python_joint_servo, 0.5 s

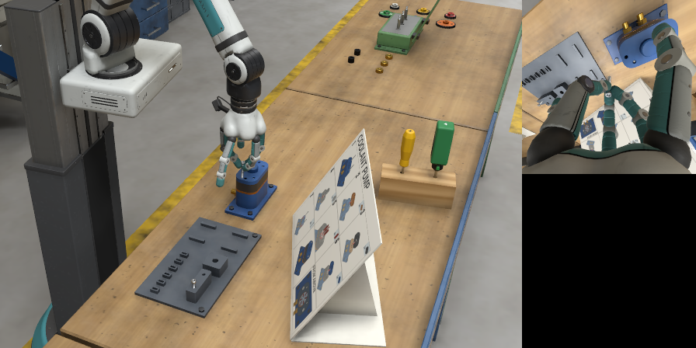R joints 21 19 124 -1 37 -22, 458 -151 166, 0 -1 -100, 100 4 0, 1, tips 0 -8 144, 89 -29 145, 5 7 144, -5 9 145, -89 -29 145. Torso joints 809. Base. Camera 853 -1444 1020, -22 81 -55, 96 28 3
arm.servo_j([0.360, 0.327, 2.172, -0.009, 0.639, -0.392])
arm.gripper.move(0.001)
arm.move_thumb(0.000, -0.008, 0.144)
arm.move_index(0.089, -0.029, 0.145)
arm.move_middle(0.005, 0.007, 0.144)
arm.move_ring(-0.005, 0.009, 0.145)
arm.move_little(-0.089, -0.029, 0.145)
torso.move(0.809)
base.move(0.000, 0.000, 0.000)

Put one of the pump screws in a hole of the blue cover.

arm.servo_j([0.097, 0.293, 2.244, 0.001, 0.603, -0.139])
arm.gripper.move(0.000)
arm.move_thumb(0.001, -0.004, 0.142)
arm.move_middle(0.002, 0.003, 0.141)
arm.move_ring(-0.002, 0.006, 0.143)
